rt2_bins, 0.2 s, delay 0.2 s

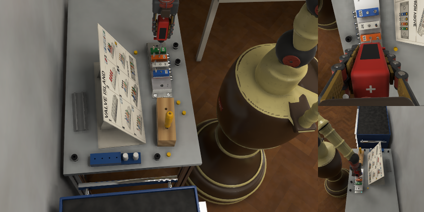R 441 -244 245, 0 0 -100, 100 -8 0, 41. Base. Camera 617 617 1280, -11 -45 -89, -99 10 7

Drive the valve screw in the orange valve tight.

0 127 128 125 127 128 128 194 128 128 128
